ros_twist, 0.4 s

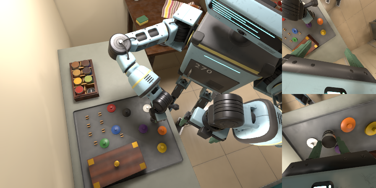R 398 -147 64, 0 0 -100, 68 74 0, 49. L 480 20 357, 0 -1 -100, 0 100 -1, 110. Base. Camera 739 -117 946, -42 -17 -89, -51 86 8

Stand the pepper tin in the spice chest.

right_twist: {linear: {x: -0.001, y: 0.001, z: -0.001}, angular: {x: 0.00, y: 0.01, z: 0.00}}
right_gripper: {position: 0.037}
left_twist: {linear: {x: 0.000, y: 0.000, z: 0.000}, angular: {x: 0.00, y: 0.00, z: 0.00}}
left_gripper: {position: 0.110}
cmd_vel: {linear: {x: 0.000, y: 0.000}, angular: {z: 0.000}}
